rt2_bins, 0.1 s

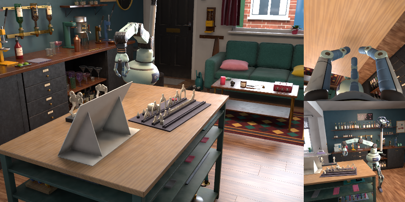R 145 -674 171, 0 1 -100, -99 13 0, 26, tips 0 -21 147, 18 11 147, -19 10 147. Base. Camera 1230 -2456 683, -41 85 -32, 90 43 0

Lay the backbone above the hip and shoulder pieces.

0 128 128 128 128 128 128 209 128 128 128 128 128 128 128 128 128 145 128 128
